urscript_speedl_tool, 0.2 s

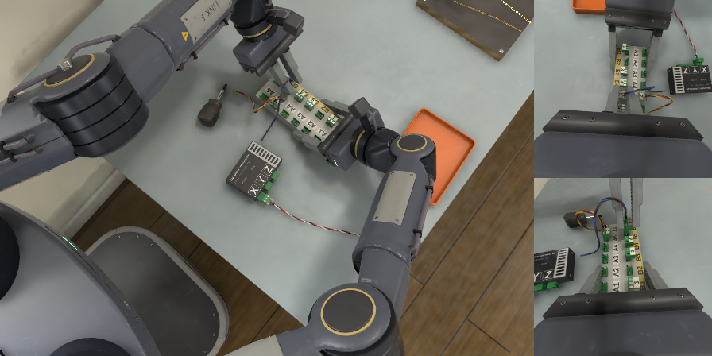R 91 845 312, -61 59 52, 65 0 76, 70. L 47 800 369, 44 82 -38, -65 0 -76, 14. Camera 863, 0 97 23, 100 0 0

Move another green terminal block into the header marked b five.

speedl(in_tool([0.000, 0.000, 0.000, 0.00, 0.00, 0.00]), a=5) # right
rq_move(117) # right
speedl(in_tool([-0.003, -0.001, 0.000, 0.00, 0.00, 0.00]), a=5) # left
rq_move(255) # left
